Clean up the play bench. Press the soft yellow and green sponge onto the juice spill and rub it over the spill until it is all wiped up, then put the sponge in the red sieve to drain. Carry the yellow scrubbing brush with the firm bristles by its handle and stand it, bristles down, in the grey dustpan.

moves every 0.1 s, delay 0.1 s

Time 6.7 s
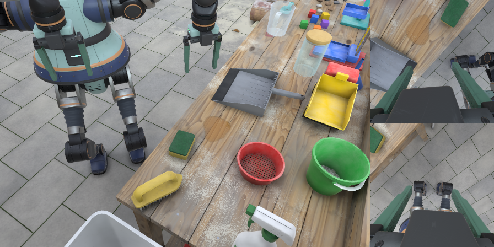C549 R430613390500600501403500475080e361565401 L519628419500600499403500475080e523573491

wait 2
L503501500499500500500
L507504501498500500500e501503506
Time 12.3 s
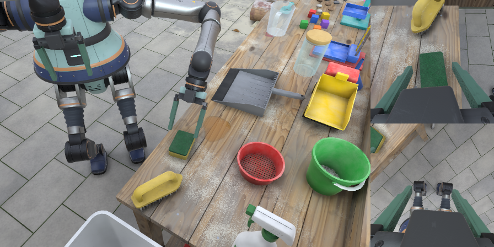C549 R430613390500600501403500475080e361565401 L505668383477576440407501537080e529617490

L498527492
L499524496
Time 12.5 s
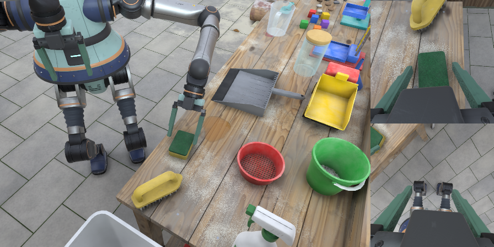C549 R430613390500600501403500475080e361565401 L504674381477577440406500535080e529620488

L500517498
L499510499
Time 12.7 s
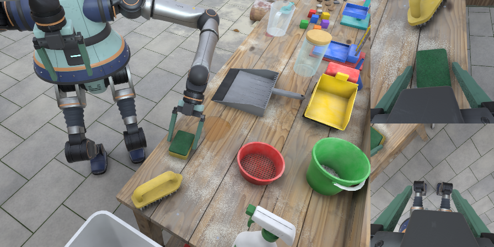C549 R430613390500600501403500475080e361565401 L504679380478577440406500535080e528623486

L500504499
hold
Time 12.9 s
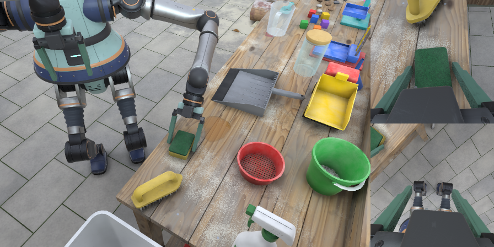C549 R430613390500600501403500475080e361565401 L504681380478577440406500535080e528624486

hold
hold
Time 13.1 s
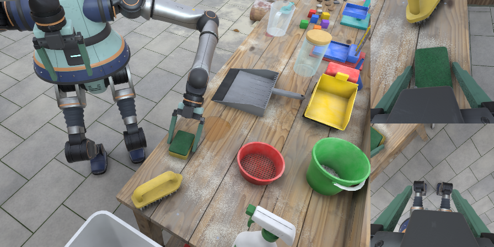C549 R430613390500600501403500475080e361565401 L504681380478577440406500535080e528624486

L500500500500500500464
hold
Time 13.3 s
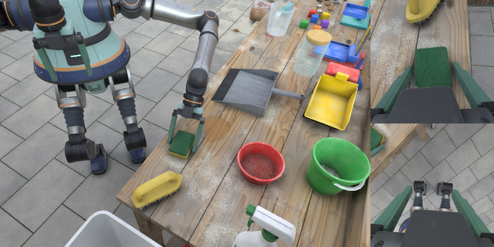C549 R430613390500600501403500475080e361565401 L504681380478577440406500535079e528624486

hold
hold
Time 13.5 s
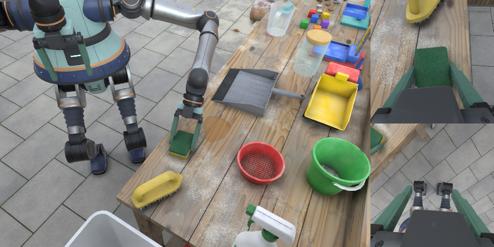C549 R430613390500600501403500475080e361565401 L504681380478577440406500535066e528624486

hold
hold
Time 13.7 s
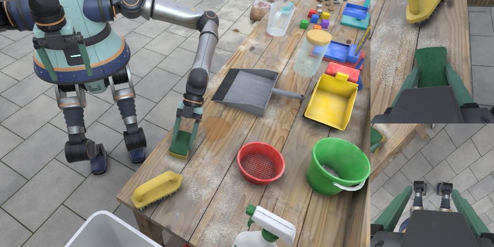C549 R430613390500600501403500475080e361565401 L504681380478576440406500535046e528624486

hold
hold
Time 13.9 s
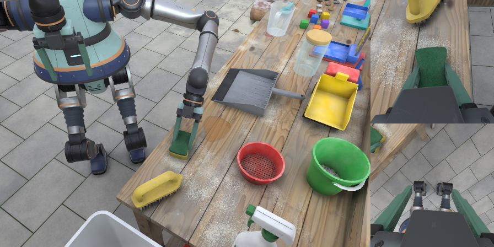C549 R430613390500600501403500475080e361565401 L504681380478576440406500535046e528624486

L500501500500500500497
hold
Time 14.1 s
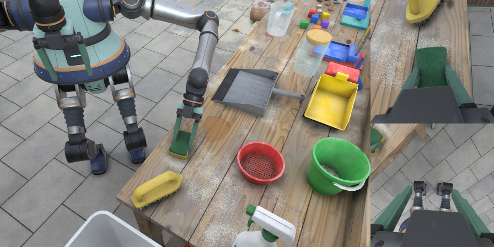C549 R430613390500600501403500475080e361565401 L504681380478576440406500535046e528624486

hold
hold
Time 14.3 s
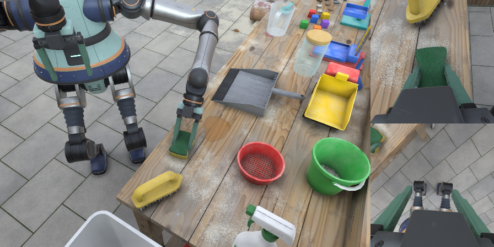C549 R430613390500600501403500475080e361565401 L504681380478576439406500535045e528624486

hold
L500494500
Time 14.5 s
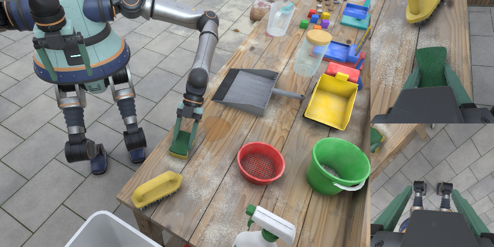C549 R430613390500600501403500475080e361565401 L504681380478576439406500535045e528624486

L502486501500499500500
L510477506500497500496
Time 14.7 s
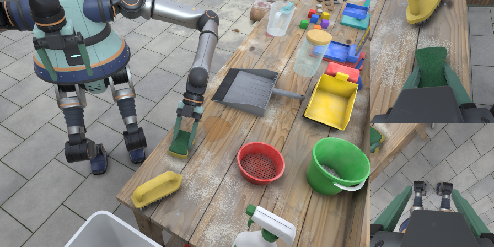C549 R430613390500600501403500475080e361565401 L504679380478577440406500535044e528623486

L521474513500495500509
L532484521500493500500
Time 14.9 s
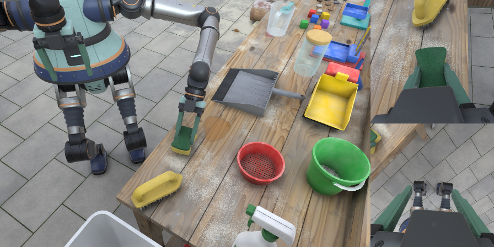C549 R430613390500600501403500475080e361565401 L507674382480577439405501532042e529621488

L536496524500492500500
L523500516500495500500
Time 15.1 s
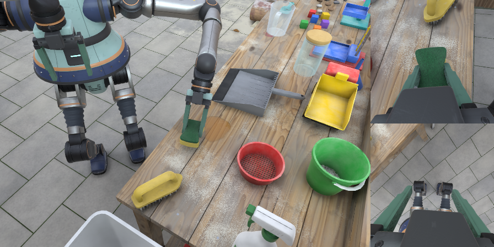C549 R430613390500600501403500475080e361565401 L515671387483577438404501527045e529616493

L508500505
hold
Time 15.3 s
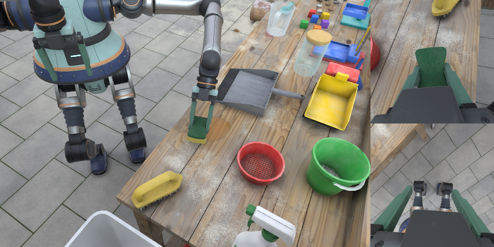C549 R430613390500600501403500475080e361565401 L519671390485577437403501524045e530613497

hold
L519501512500496500500
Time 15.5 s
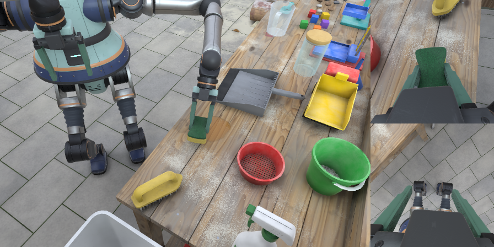C549 R430613390500600501403500475080e361565401 L519671390485577437403501524045e530613497

L536502524500492501500
L540506527500491501500
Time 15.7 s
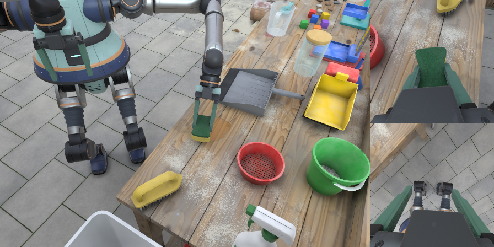C549 R430613390500600501403500475080e361565401 L525671393488577437402501520045e529611499

L535512522500492500500
L522519514500495500500
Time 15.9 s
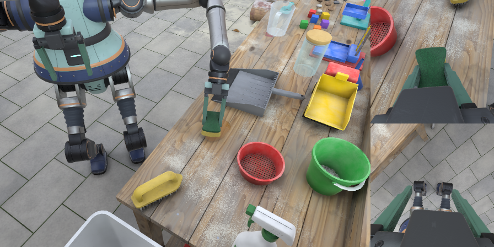C549 R430612390500600501403500475080e361565401 L533673399491576436401500513045e529606504

L510523507500498500500
L503519503
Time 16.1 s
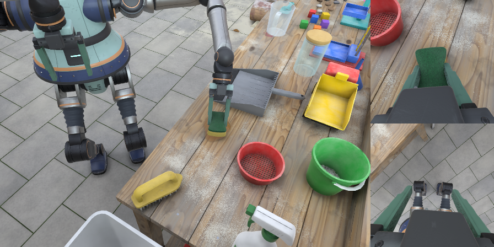C549 R430613390500600501403500475080e361565401 L537678401493576436401500511045e529605505

L501512500
hold
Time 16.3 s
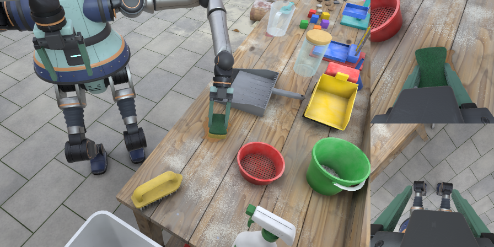C549 R430613390500600501403500475080e361565401 L537681402493576435401500510045e529606504

L500505501
hold
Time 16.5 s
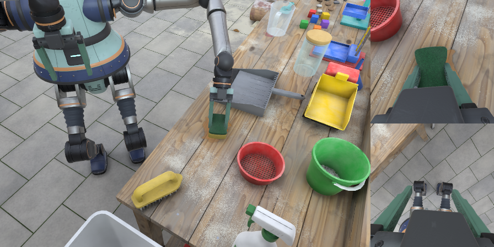C549 R430612390500600501403500475080e361565401 L537681401493576435401500510045e529607504

hold
L503503493
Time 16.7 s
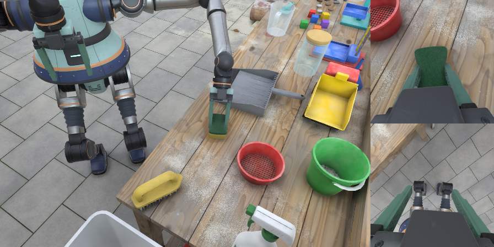C549 R430613390500600501403500475080e361565401 L537681401493576435401500510045e529607504

L504503486
L491503485
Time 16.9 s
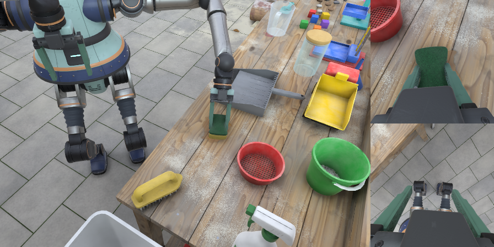C549 R430612390500600501403500475080e361565401 L538681400493576436401500510045e529608503

L476502490
L470502503
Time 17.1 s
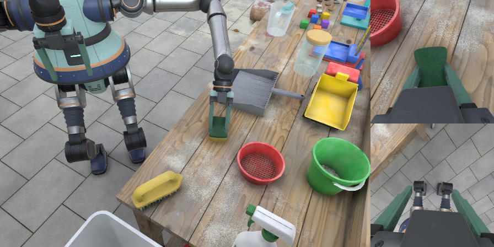C549 R430613390500600501403500475080e361565401 L536682397494576436401500510045e529610501

L476502518
L491503527
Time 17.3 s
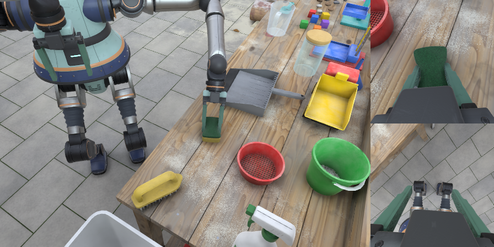C549 R430613390500600501403500475080e361565401 L530681398494576435401501510045e529609502

L506503528
L521503521
